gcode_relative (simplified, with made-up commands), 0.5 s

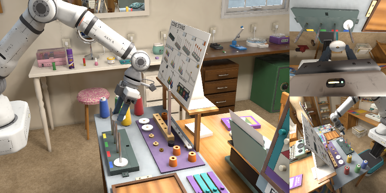R 530 -208 198, -44 -2 -90, 6 -100 -1, 49. Camera 355 -1150 671, 26 88 -39, 95 -30 -3

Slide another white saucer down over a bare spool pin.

G91 G1 X-9.1 Y9.0 Z-18.0 A-0.3 B-0.2 C-5.8 S46.2
